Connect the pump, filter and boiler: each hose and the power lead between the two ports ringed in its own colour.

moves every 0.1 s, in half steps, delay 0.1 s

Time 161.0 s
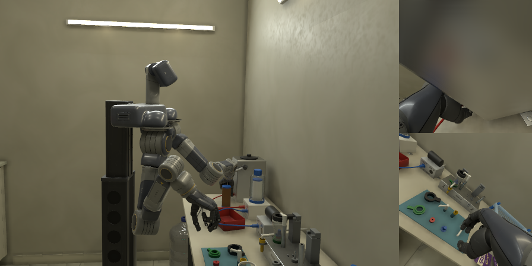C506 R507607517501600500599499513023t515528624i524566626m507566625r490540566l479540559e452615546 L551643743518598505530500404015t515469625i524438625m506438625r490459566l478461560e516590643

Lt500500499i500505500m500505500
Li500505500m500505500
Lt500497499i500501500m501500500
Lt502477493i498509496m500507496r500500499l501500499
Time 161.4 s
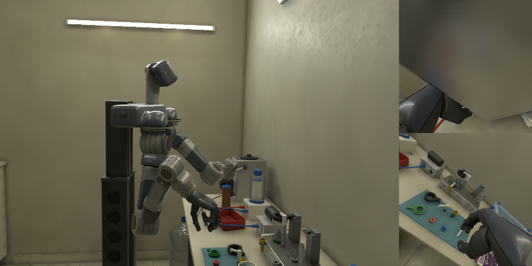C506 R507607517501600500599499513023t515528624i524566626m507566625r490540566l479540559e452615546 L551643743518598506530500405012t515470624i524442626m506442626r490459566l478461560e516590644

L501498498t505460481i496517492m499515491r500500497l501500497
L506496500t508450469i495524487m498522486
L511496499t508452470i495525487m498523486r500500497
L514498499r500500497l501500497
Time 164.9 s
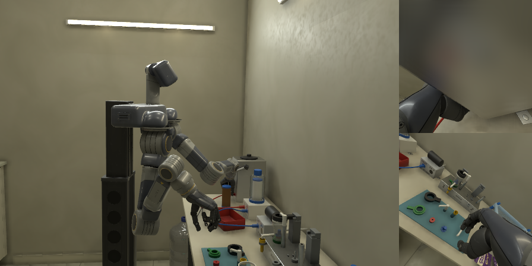C506 R507607517501600500599499513023t515528624i524566626m507566625r490540566l479540559e452615546 L553643742517598506530500404007t515462624i524439627m506440626r490458557l478459552e517589643

Lt500512501i500495499m499494499
L496494499t500512501i500496500m500495500l500501504
L487478500500502500500t500504500i500498500m500498500r500500502
L476460498499504502500
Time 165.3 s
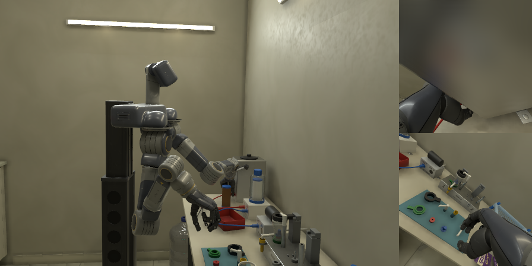C506 R507607517501600500599499513023t515528624i524566626m507566625r490540566l479540559e452615546 L553643742517598505529500404024t515473624i523434625m506434625r490460565l479461559e517589643

L456442493497512503500t500498500i500501500m500501500
L435432486495522506500
L421440466495532506500e483498467
L415454445496536505500e465508454
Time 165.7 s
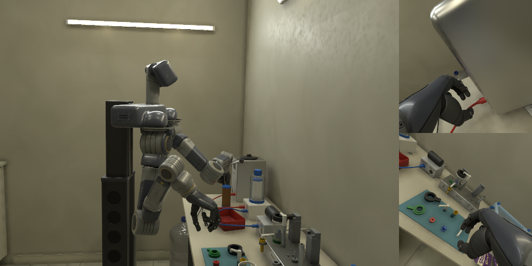C506 R507607517501600500599500513023t515528624i524566626m507566625r490540566l479540559e452615546 L541629739515599501518498402024t515473624i523434625m506434625r490460566l479461559e515588636

L422468422500532503500e438518434
L433478403503526500500e413518417
L449486390503522500500e395504404
L463490384504520501500e385480398
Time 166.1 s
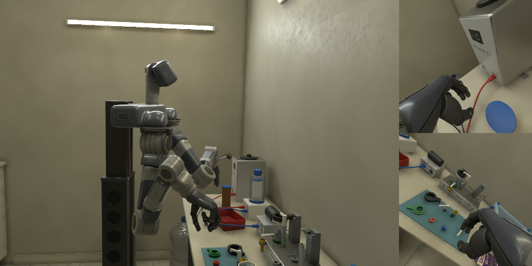C506 R507607517500600500599500513023t515528624i524566626m507566625r490540566l479540559e452615546 L526623721514599499495500400024t515473624i523434625m506434625r490460566l479461559e497590618

L478492381505522504500
L490492383503528508500
L501492395501530511500
L508494412501530514500
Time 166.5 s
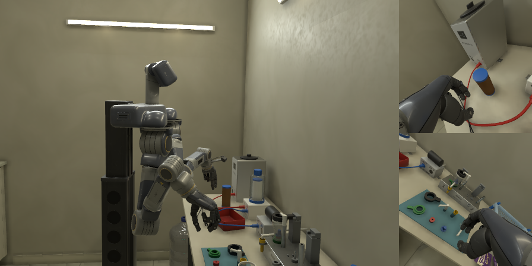C506 R507607517501600500599499513023t515528624i524566626m507566625r490540566l479540559e452615546 L523620695510599500476503403024t515473624i523434625m506434625r490460566l479461559e472581600

L512494431501526514500
L512494449501522511500
L509496465499516507500
L505498478499510504500
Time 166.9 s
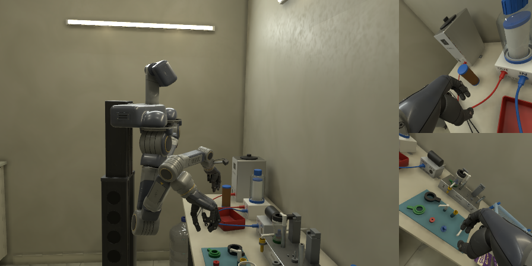C506 R507607517501600500599499513023t515528624i524566626m507566625r490540566l479540559e452615546 L525619682502600500460501408024t515473624i523434625m506434625r490460566l479461559e465577597

L501500493500504503500
L500500500
hold
hold
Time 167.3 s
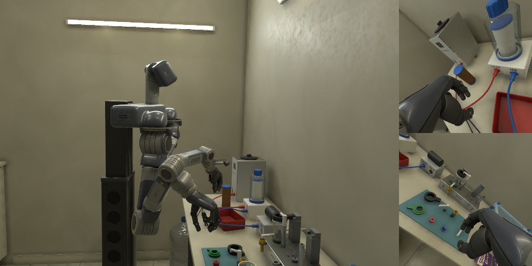C506 R507607517501600500599499513023t515528624i524566626m507566625r490540566l479540559e452615546 L526619679499600500456500410024t515473624i523434625m506434625r490460566l479461559e463576597

B500501500
B496508500
B491522500
B485536500
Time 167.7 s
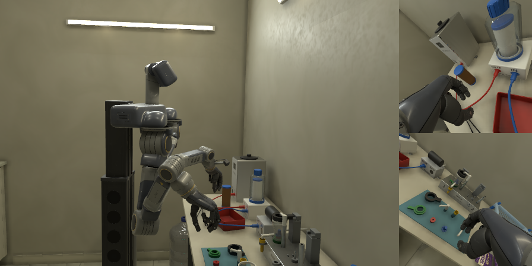C506 R506607518500600500599500513023t515528624i524566626m507566625r490540566l479540559e451615548 L525619680499600501456500410024t515473624i523434625m506434625r490460566l479461559e463576598

B481546500
B479549500
B481545500
B485535500
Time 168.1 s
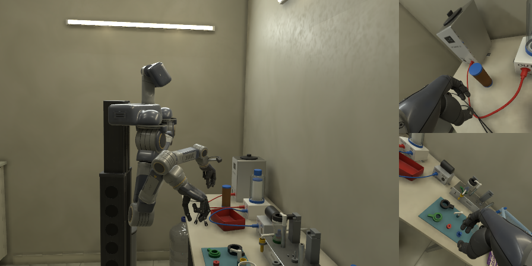C506 R498606541501600499599499513023t515528624i524566626m507566625r490540566l479540559e444615567 L517619702500600500456500410024t515473624i523434625m506434625r490460566l479461559e456576617

B491522499
hold
hold
hold
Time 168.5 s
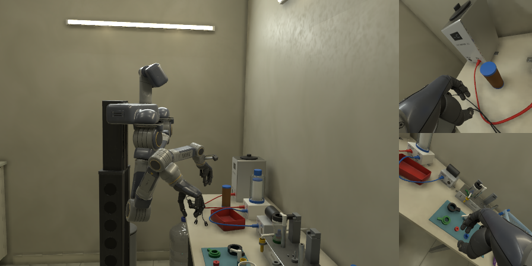C506 R494606548501600500599499513023t515528624i524566626m507566625r490540566l479540559e440615577 L514619710500600500456500410024t515473624i523434625m506434625r490460566l479461559e451576627

hold
hold
hold
hold
